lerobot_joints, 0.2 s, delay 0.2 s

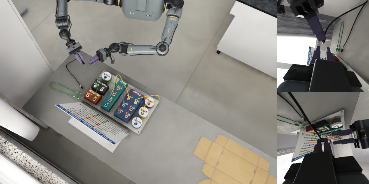R joints 117 87 -114 109 -40 21 -103, 539 -365 918, 57 59 -57, -72 70 0, 11. L joints 63 -4 -93 85 27 -39 -35, 532 -308 905, 72 -70 0, 0 0 -100, 20. Torso joints 217. Base. Camera 1344 82 2249, -42 -2 -91, -13 99 4
{"right_j1.pos": 117.0, "right_j2.pos": 87.1, "right_j3.pos": -113.5, "right_j4.pos": 108.9, "right_j5.pos": -39.6, "right_j6.pos": 21.2, "right_j7.pos": -102.7, "right_grip.pos": 12, "left_j1.pos": 63.3, "left_j2.pos": -4.1, "left_j3.pos": -92.7, "left_j4.pos": 84.6, "left_j5.pos": 26.6, "left_j6.pos": -38.8, "left_j7.pos": -34.7, "left_grip.pos": 21, "t1.pos": 216.9, "forward.pos": 0.0, "left.pos": 0.0, "turn_left.pos": 0.0}

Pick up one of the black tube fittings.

{"right_j1.pos": 116.9, "right_j2.pos": 87.0, "right_j3.pos": -113.5, "right_j4.pos": 108.7, "right_j5.pos": -39.5, "right_j6.pos": 21.3, "right_j7.pos": -102.8, "right_grip.pos": 0, "left_j1.pos": 63.4, "left_j2.pos": -5.8, "left_j3.pos": -91.9, "left_j4.pos": 81.3, "left_j5.pos": 25.3, "left_j6.pos": -37.4, "left_j7.pos": -33.7, "left_grip.pos": 21, "t1.pos": 216.9, "forward.pos": 0.0, "left.pos": 0.0, "turn_left.pos": 0.0}
